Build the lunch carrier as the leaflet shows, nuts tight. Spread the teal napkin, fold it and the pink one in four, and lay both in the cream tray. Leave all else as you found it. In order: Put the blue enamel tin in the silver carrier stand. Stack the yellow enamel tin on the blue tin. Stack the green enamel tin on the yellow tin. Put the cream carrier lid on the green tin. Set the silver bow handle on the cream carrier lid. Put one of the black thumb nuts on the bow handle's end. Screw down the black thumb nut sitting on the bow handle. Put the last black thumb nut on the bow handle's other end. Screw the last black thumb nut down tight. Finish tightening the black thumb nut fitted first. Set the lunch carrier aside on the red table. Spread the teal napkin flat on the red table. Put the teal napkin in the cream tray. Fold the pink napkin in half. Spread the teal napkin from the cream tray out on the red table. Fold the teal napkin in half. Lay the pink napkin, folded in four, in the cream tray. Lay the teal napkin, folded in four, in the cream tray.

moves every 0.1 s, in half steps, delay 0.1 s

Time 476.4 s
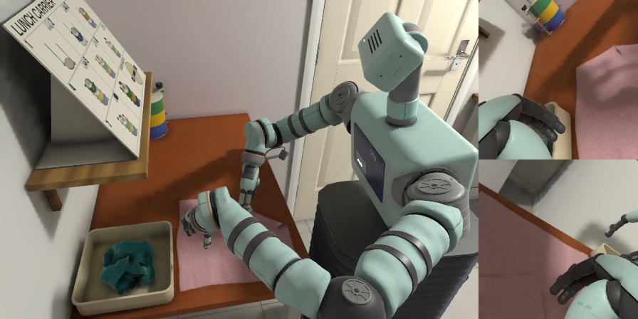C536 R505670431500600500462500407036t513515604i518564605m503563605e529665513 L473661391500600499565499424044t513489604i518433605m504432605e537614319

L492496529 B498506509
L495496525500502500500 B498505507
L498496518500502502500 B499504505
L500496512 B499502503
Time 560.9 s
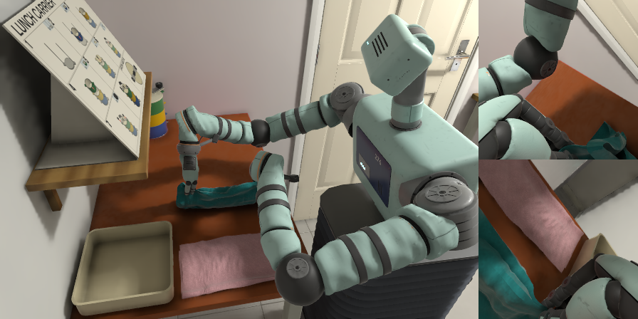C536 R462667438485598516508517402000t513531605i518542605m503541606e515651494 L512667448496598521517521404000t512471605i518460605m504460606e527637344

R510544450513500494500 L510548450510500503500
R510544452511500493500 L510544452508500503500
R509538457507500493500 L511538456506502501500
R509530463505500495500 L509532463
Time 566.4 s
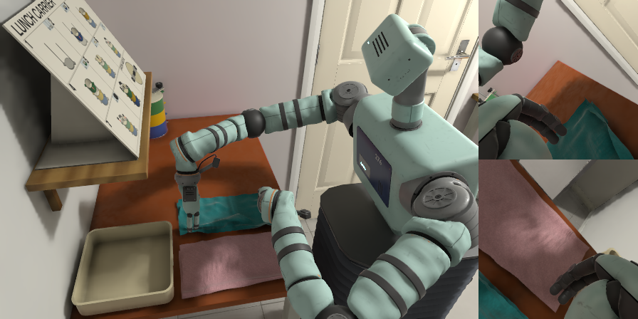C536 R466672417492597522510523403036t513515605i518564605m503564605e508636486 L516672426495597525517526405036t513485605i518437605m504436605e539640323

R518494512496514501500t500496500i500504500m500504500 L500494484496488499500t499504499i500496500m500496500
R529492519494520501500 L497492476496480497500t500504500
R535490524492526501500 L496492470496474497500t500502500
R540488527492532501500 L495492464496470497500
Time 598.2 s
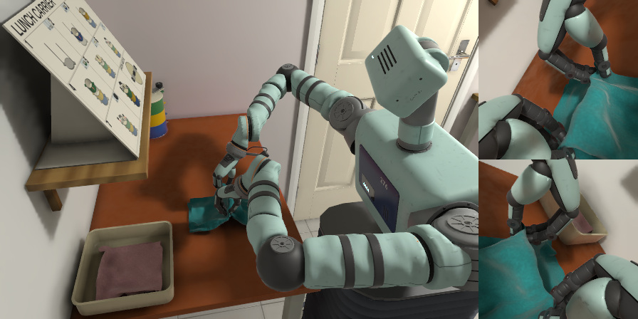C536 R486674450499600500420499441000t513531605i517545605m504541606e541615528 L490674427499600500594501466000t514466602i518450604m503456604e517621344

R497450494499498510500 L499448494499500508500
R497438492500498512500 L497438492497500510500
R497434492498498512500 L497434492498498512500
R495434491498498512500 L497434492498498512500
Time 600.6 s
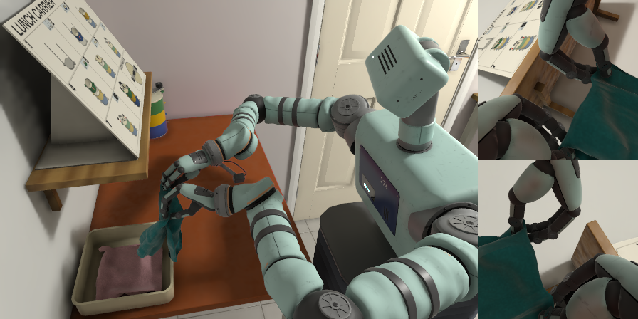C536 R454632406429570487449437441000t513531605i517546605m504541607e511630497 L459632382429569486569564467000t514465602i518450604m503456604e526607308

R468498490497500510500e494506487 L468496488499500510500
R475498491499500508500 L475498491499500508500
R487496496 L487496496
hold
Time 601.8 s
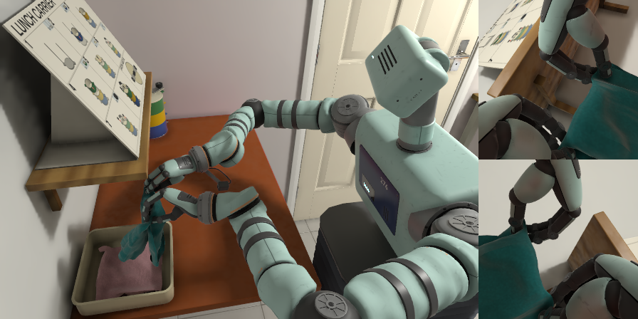C536 R446633403424564486454433442000t513531605i517546605m504541607e510631494 L451632380424564485564568466000t514465602i518450604m503456604e526608309

hold
hold
hold
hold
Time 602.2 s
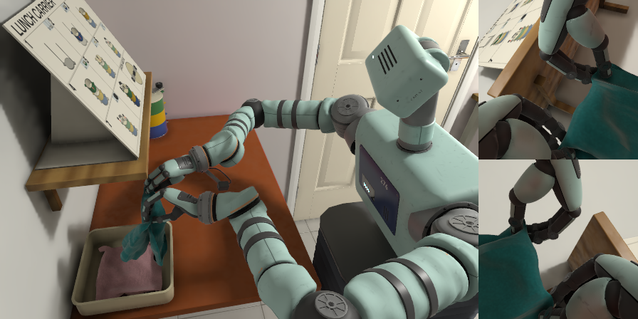C536 R446632403424564486454433442000t513531605i517546605m504541607e510631494 L451632380424564485564568466000t514465602i518450604m503456604e526608309

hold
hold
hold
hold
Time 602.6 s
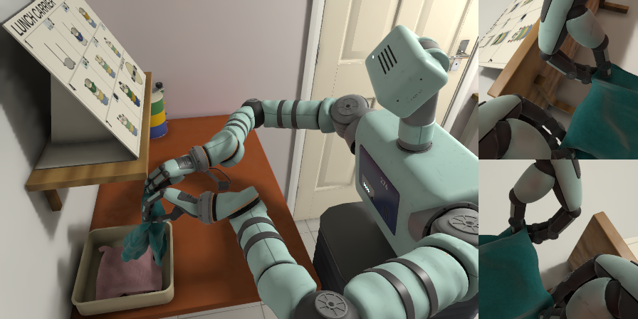C536 R446632403424564486454433442000t513531605i517546605m504541607e510631494 L451632380424564485564568466000t514465602i518450604m503456604e526608309

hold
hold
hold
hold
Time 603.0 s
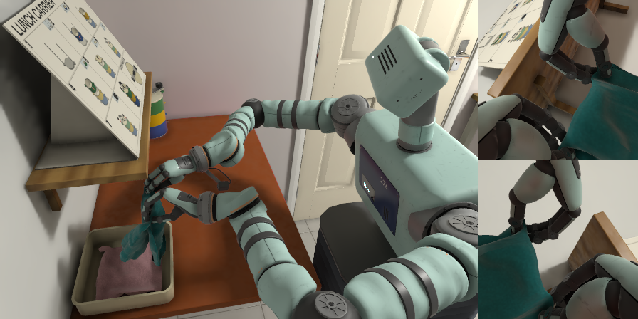C536 R446632403424564486454433442000t513531605i517546605m504541607e510631494 L451632380424564485564568466000t514465602i518450604m503456604e526608309

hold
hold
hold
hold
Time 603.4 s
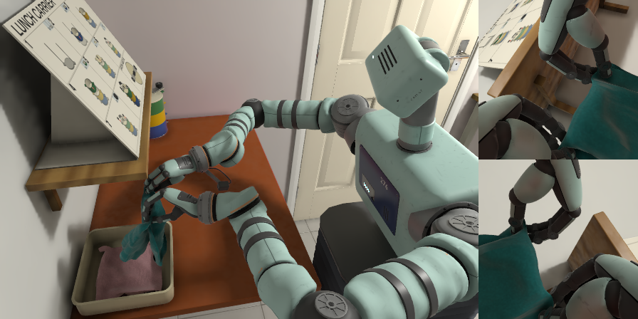C536 R446632403424564486454433442000t513531605i517546605m504541607e510631494 L451632380424564485564568466000t514465602i518450604m503456604e526608309

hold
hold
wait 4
R502500500501500496500 L502500500501500496500
R502504500503500490500 L502504500503500490500
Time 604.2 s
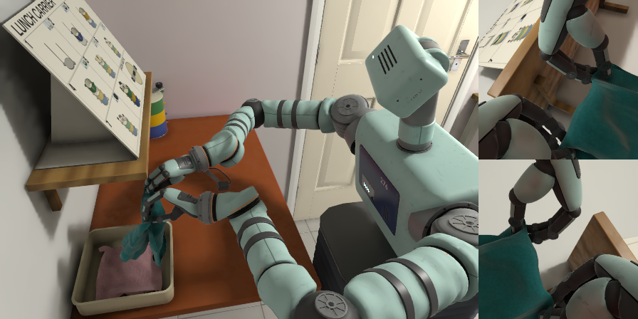C536 R446632403424564486454433442000t513531605i517546605m504541607e510631494 L451632380424564485564568466000t514465602i518450604m503456604e526608309

R500508500502500482500 L500508498504500481500
R500512500503500475500 L500512498505502475500
R500516500506500471500 L500516500504502471500
R500518500506500467500 L498518498506500467500
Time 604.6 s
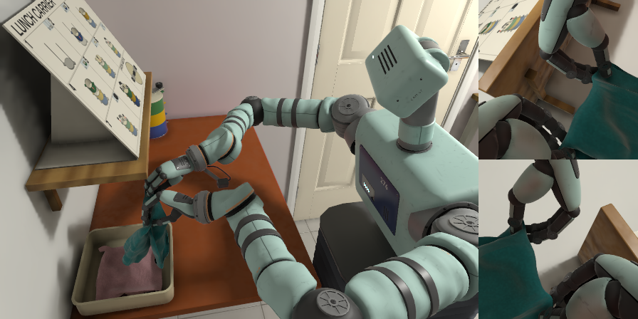C536 R446635403433573487446440441000t513531605i517546605m504541607e509628493 L451635380433573488573561467000t514465602i518450604m503456604e526606309

R500516500506500465500 L500518498506500465500e499478508
R500514500508500465500 L500514500506500465500e498476512
R500512500506500465500 L500512500506500465500e498482512
R500510500506500467500 L502512500506500467500e496484515
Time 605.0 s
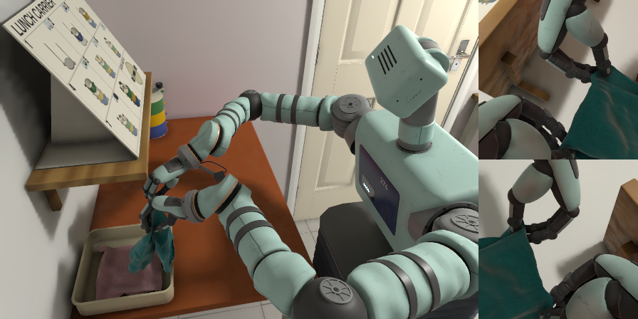C536 R446640403454588492433459438000t513531605i517546605m504541607e507622491 L451640380454588491586541470000t514465602i518450604m503456604e526601310

R502508500506500471500 L502508500506500471500e496492513
R502508500505500475500 L502506500505500475500e495498511
R502504498502500482500 L502504500504500483500
R502502500500500488500 L502502500503500490500
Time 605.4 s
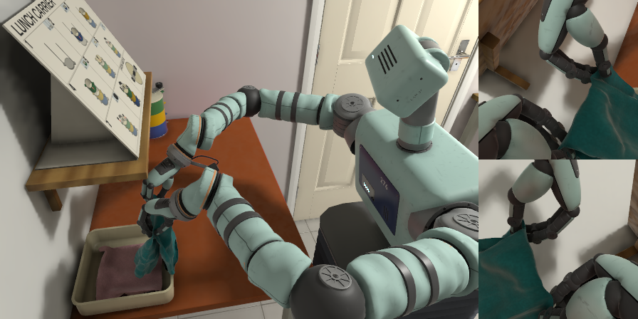C536 R446644403475597496426478437000t514531605i517546605m504541607e505617487 L451643380475597496593523471000t514465602i518450604m503456604e525599313

L502498500501500494500
hold
R504496499
hold
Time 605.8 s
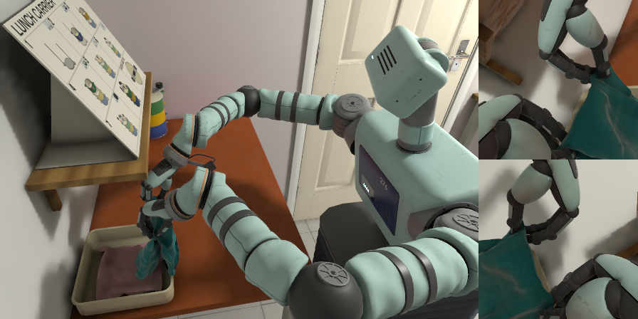C536 R446644403480598496425482437000t514531605i517545605m504541607e505617486 L451644380481598497594518471000t514465602i518450604m503456604e525599313

hold
hold
hold
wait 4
R498496498501500506500 L500496498499500506500
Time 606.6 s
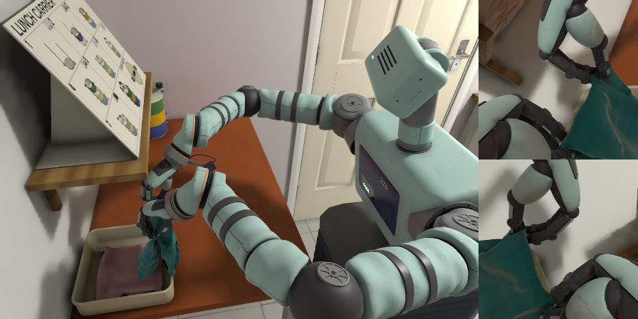C536 R446644403480598496425482437000t514531605i517545605m504541607e505617486 L451644380480598497594518471000t514465602i518450604m503456604e525599313

R494494499500500512500 L494494497498500512500
R490494497496500519500 L489494495496500519500
R483494496495500525500 L485494496495500525500
R479494495496500529500 L479494495496498529500
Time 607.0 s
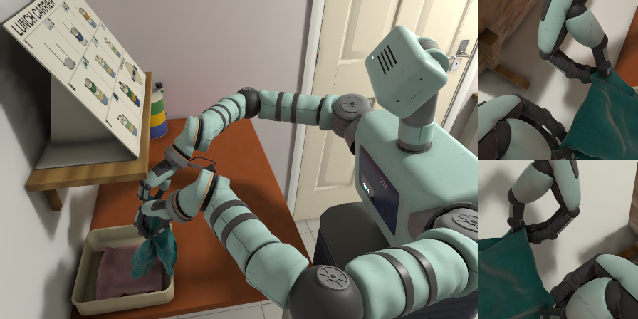C536 R444644403470595494427473437000t514531605i517546605m504541607e505618486 L448644379470595495592527471000t514465602i518450604m503456604e525600313

R475494495494500533500 L475494493494498533500
R471494494494500535500 L471494494492500535500
R467494492494500535500 L467496492494500535500
R459498491494500533500 L459498491494500533500
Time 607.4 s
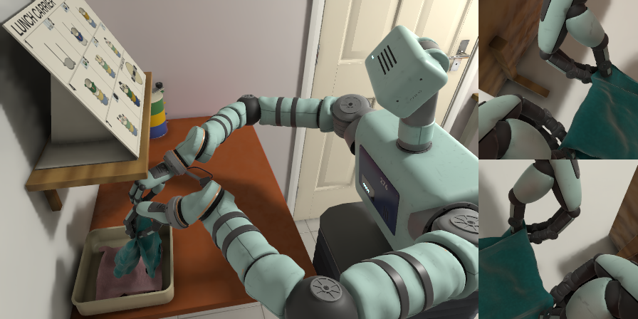C536 R436643401448585491436454439000t514531605i517546605m504541607e506624487 L441643378448585490583547469000t514465602i518450604m503456604e524605312

R450500490494500531500e497530478 L450498490494500531500e492532515
R448500490496500529500e496530472 L448498488496500529500e490532519
R450500490495500527500e498534466 L450500488495500527500e490536519
R452500490495500523500 L454502490497500523500e491532523
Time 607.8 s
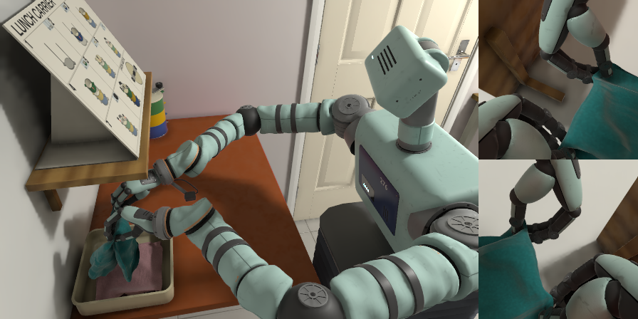C536 R425643399431571487448438441000t514532605i517546605m504541607e505631483 L429642375431571487570563467000t514465602i518450604m503456604e523612315

R456500489496500517500 L456502489498500516500
R461500491500500512500 L459500491498500512500
R463500493499500508500 L463500491499500508500
R463502493499500504500 L465502490
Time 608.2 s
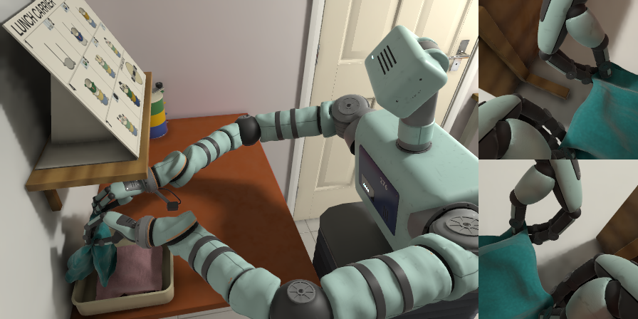C536 R414643397423562486455432442000t514532605i517546605m504541607e505636475 L419643373423562485563570466000t514465602i518450604m503456604e521617320

R467504494 L469504494500500502500
R479508497 L479508497
R492510499 L492510497500500500500
R500506500 L500506498
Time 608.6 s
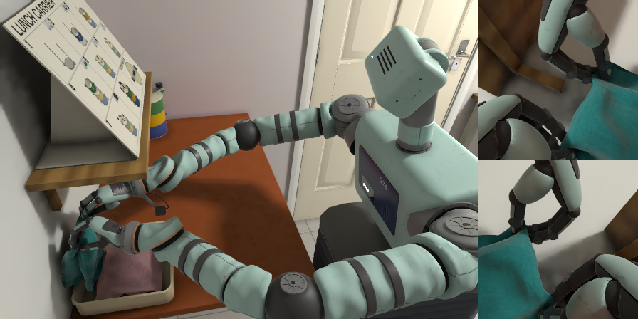C536 R408646395423562485456431442000t514532605i517546605m504541607e504636469 L412646372423562485562570466000t514465602i518450604m503456604e519620325

hold
hold
hold
hold
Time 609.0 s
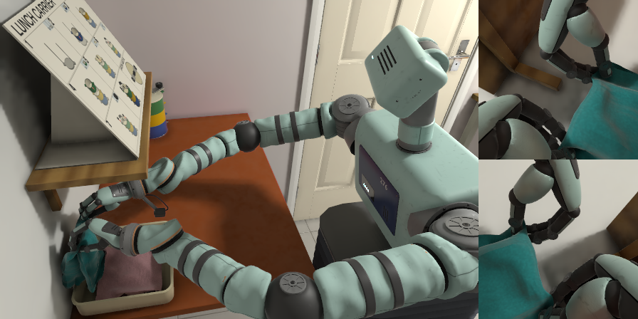C536 R407646395423562485456431442000t514532605i517546605m504541607e504636468 L412646372423562485562570466000t514465602i518450604m503456604e519621325

hold
R502496502500500498500
hold
R504496501
